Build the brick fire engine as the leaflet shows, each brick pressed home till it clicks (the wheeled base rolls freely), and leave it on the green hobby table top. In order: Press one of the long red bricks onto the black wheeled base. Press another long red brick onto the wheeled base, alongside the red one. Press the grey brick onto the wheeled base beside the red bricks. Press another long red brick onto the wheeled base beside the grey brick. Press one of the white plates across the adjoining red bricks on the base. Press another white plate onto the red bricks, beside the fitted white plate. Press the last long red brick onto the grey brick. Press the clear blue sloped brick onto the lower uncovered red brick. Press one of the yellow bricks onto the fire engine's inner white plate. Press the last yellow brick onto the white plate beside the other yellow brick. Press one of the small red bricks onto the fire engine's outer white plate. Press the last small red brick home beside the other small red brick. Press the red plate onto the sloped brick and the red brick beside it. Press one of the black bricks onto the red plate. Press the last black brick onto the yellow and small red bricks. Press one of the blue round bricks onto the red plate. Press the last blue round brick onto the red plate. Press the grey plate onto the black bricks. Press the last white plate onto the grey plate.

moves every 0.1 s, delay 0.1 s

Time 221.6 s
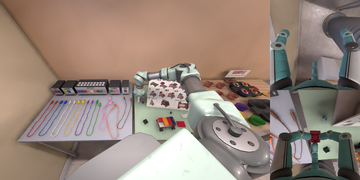C545 R513653373500600501581500442023t500481633i517510633m484509631e576565347 L382573230500600500570500572142t500582647i571459647m429459647e369544168 E469545

R549497435499490500500
R549500435499490500500
R549499436499490500500i498499499
R550500436499491500500
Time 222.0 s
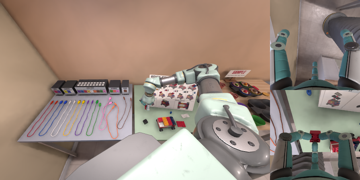C545 R529652351500600501588500452023t500481632i517510633m484509632e594564339 L382573231500600500570500572142t500582647i571459647m429459647e369544169 E469545

R547499441499491500500
R542500448499492500500
R531502461500494500500
R521504473500496500500
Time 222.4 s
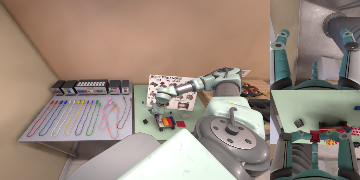C545 R544652332500600500592500461023t500481632i517510633m484509632e608562328 L382573231500600500570500572142t500582647i571459647m429459647e369544169 E469545

R511505486
R504503494
R501502498499500500500
hold
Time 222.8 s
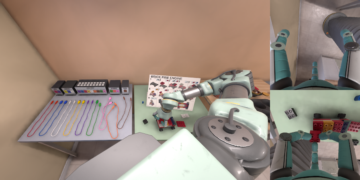C545 R548654327500600500593500463023t500481632i517510633m484509632e610562326 L381573231500600500570500572142t500582647i571459647m429459647e369544169 E469545

hold
hold
hold
hold
hold
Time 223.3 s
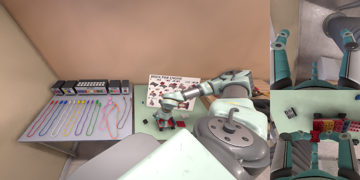C545 R548654327500600500593500463023t500481632i517510633m484509632e610562326 L382573231500600500570500572142t500582647i571459647m429459647e369544169 E469545

hold
R505498495502498500500
R508497490503496499500
R509497489503496499500
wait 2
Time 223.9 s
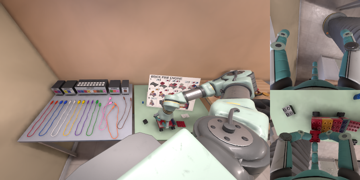C545 R550654325501600502594500467023t500481632i517510633m484509632e612562324 L382573231500600500570500572142t500582647i571459647m429459647e369544169 E469545

R500499499500499500500t500501500m503499498
hold
hold
hold
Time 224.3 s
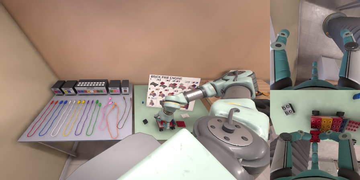C545 R550654325501600502595500467023t500481633i517510633m484509631e612562324 L381573231500600500570500572142t500582647i571459647m429459647e369544169 E469545

hold
R501501500
R501504500
R501509500501500501500
R501512500
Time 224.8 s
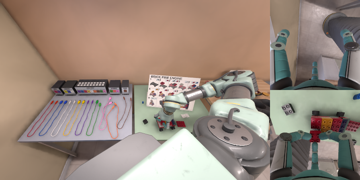C545 R550654325501600502595500468023t500481633i517510633m484509631e611562324 L382573231500600500570500572142t500582647i571459647m429459647e369544169 E469545

R501511500
R501508500
R501505500
R501504499
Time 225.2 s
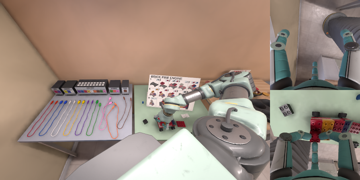C545 R550658325500600503595501468023t500481633i517510633m484509631e611564325 L382573231500600500570500572142t500582647i571459647m429459647e369544169 E469545

R501503500
hold
R501501500
hold
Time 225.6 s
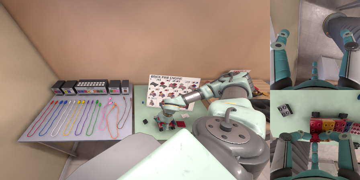C545 R550660325500600503595501468023t500481633i517510633m484509631e610564325 L382573231500600500570500572142t500582647i571459647m429459647e369544169 E469545

hold
Ri497500499
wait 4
R500500499
Ri498499499
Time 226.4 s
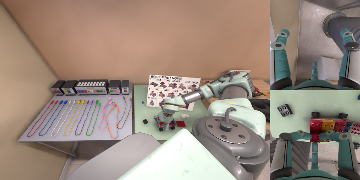C545 R550660325500600503595501468023t500481633i517511633m484509631e610564325 L382573231500600500570500572142t500582647i571459647m429459647e369544169 E469545

hold
Rm502500499
Rm503500499
hold
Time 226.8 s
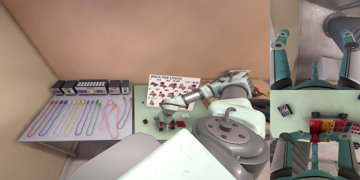C545 R550660325500600503595501468023t500481633i517511633m484509631e610564325 L382573231500600500570500572142t500582647i571459647m429459647e369544169 E469545

Rm502500499
Rt500501500i499500500m501500500
Rt500499500i501500500m499500500
Rt500497500i502501500m498501500
R501500500
hold
Rm498501501
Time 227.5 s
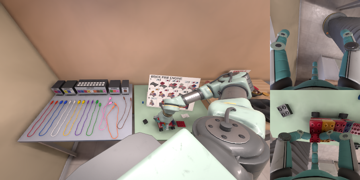C545 R550660325500600503595501468027t500478633i519512633m483510631e610564325 L382573231500600500570500572142t500582647i571459647m429459647e369544169 E469545

R501496499m499501501
R501494499t500505500i497497500m502499501
R501494499t500509500i493495500m507496501
R501496499499500500500t500504498i495497497m504498498
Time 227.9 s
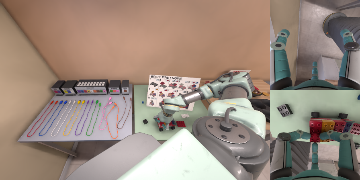C545 R551659325500600503595501468024t500481633i518510633m483510632e611564325 L382573231500600500570500572142t500582647i571459647m429459647e369544169 E469545

R503498499t500502500i498499500m502499500
R504499499498500500500t500503500i496498500m504498500
R504499498498500500500t500503501i497498501m503498501
R503499498498500500500t500504500i496498500m504498500
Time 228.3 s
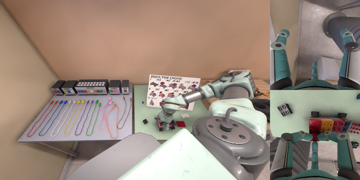C545 R551659325500600502595501468013t500486633i512507632m488507632e612563324 L382573231500600500570500572142t500582647i571459647m429459647e369544169 E469545

R502501499t500505497i494496496m506496496
R501503499t500502500i499499500m501499500
R501508499t500503498i496497497m504498497
R500512499t500499501i502501502m499501502
